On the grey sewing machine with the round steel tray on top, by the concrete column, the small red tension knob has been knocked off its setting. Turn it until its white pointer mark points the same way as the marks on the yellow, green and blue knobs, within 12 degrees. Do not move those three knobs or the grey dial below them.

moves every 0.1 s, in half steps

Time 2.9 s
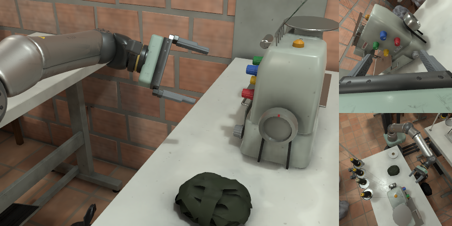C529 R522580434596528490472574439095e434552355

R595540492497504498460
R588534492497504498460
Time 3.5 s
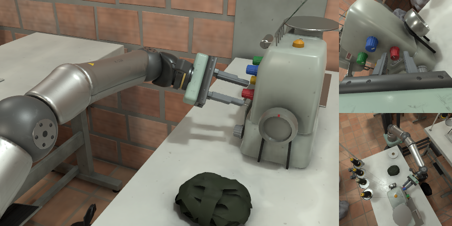C529 R545588431596526486471573438036e447566359

R516504498
hold
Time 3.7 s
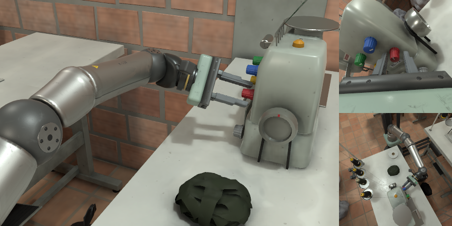C529 R546589431595526486471573438036e449567359

hold
R499500502500500500464
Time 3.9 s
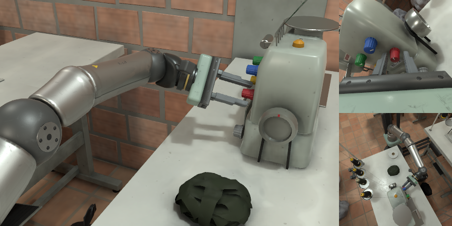C529 R546589431596526486471573438036e449567359

hold
hold
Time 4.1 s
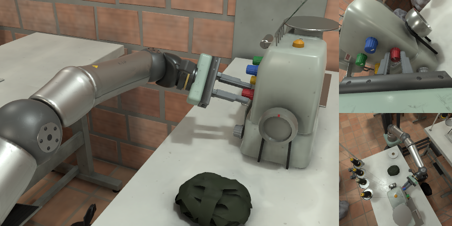C529 R546588432596526486471573438022e449567359

hold
R498502499501500498500
R498502499514500493500
